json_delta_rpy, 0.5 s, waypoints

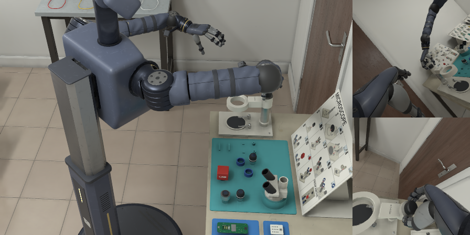R 631 -217 966, 0 1 -100, 94 33 1, 41, tips 16 19 125, 24 74 126, 7 75 126, -10 40 66, -22 39 60. L 629 108 1031, 22 -61 -76, -19 74 -65, 96, tips 15 12 123, 21 -106 124, 4 -106 125, -13 -107 122, -28 -104 102. Base. Camera -678 -1184 2255, 48 57 -66, 75 -66 -3

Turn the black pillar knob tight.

{"right": {"position": {"x": 3.1, "y": -0.1, "z": 1.3}, "rotation": {"roll": 0.0, "pitch": -0.6, "yaw": 32.3}, "thumb": {"thumb_x": 0.0, "thumb_y": -0.7, "thumb_z": 0.0}, "index": {"index_x": 0.0, "index_y": -0.1, "index_z": 0.0}, "middle": {"middle_x": 0.0, "middle_y": -0.2, "middle_z": 0.0}, "ring": {"ring_x": 0.0, "ring_y": 0.1, "ring_z": 0.2}, "little": {"little_x": 0.5, "little_y": -0.1, "little_z": -0.2}}, "left": {"position": {"x": 0.2, "y": 0.5, "z": -0.3}}}
